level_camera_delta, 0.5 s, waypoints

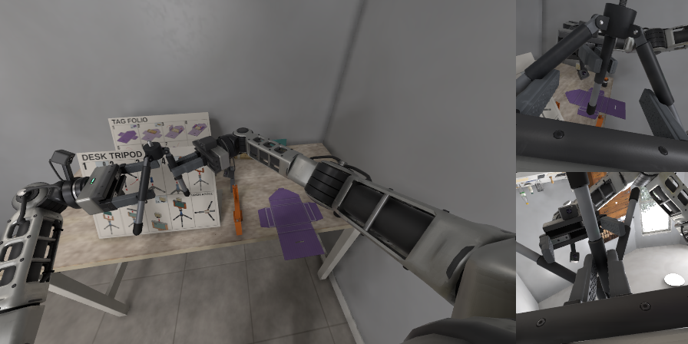R -201 271 322, -75 -1 -66, 66 0 -75, 14. L -257 284 301, 95 -1 32, 32 0 -95, 100. Base. Head -14 41. Camera 1339, 0 66 75, 100 0 0

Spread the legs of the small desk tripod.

R504500500502499493486 L496494500500500500501 B500500500
